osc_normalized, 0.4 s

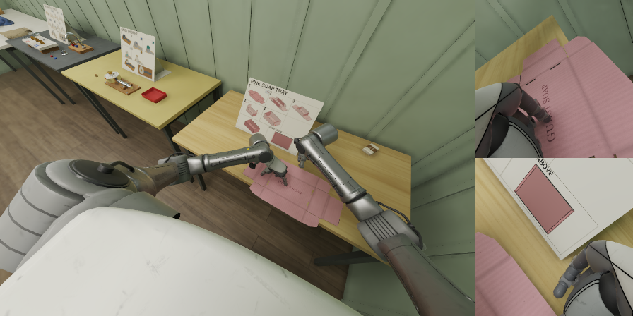R 651 -41 867, -35 -7 -93, 92 18 -36, 18, tips 16 27 122, 17 75 124, 7 47 80, -11 43 72. L 539 43 813, 1 -1 -100, -7 100 -1, 77, tips 8 13 132, 16 -111 134, 7 -47 81, -11 -43 72. Base. Camera 116 34 1524, 52 27 -81, 46 -89 0

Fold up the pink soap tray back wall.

[0.017, 0.042, -0.304, 0.001, -0.004, -0.173, 0.65, 0.000, 0.000, 0.000, 0.000, 0.000, 0.000, 0.000, 0.000, 0.000, 0.000, 0.000, 0.000, 0.000, 0.002, 0.000, 0.000, 0.000, 0.000, -0.19, 0.000, 0.000, 0.000, 0.000, 0.000, 0.000, 0.000, 0.000, 0.000, 0.000, 0.000, 0.000, 0.000, 0.000, 0.000]
